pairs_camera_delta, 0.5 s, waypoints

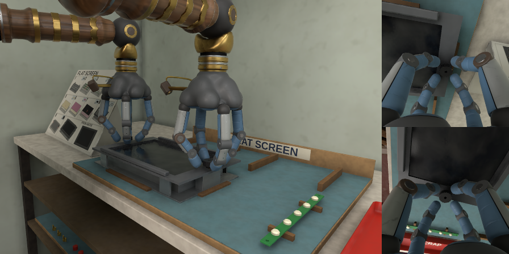R 40 66 566, -2 98 18, 95 -4 31, 37, tips 0 -28 179, 28 0 179, 0 28 178, -29 0 179. L -181 25 770, -2 98 18, -98 1 -19, 38, tips 0 29 179, 28 0 179, 0 -29 179, -29 0 179. Camera 1026, 2 -98 -18

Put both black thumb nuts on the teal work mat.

R: position x=+0 y=+0 z=+0 rotation rx=-1.0 ry=+52.7 rz=+10.1 grip=+1 thumb thumb_x=+0 thumb_y=+0 thumb_z=+0 index index_x=-1 index_y=-1 index_z=-1 middle middle_x=+0 middle_y=+0 middle_z=+0 ring ring_x=+0 ring_y=+0 ring_z=-1 | L: position x=+0 y=+0 z=+0 rotation rx=-1.4 ry=+52.3 rz=+9.7 grip=-1 thumb thumb_x=+0 thumb_y=-1 thumb_z=+0 index index_x=+0 index_y=+0 index_z=+0 middle middle_x=+0 middle_y=+0 middle_z=-1 ring ring_x=+0 ring_y=+0 ring_z=+0
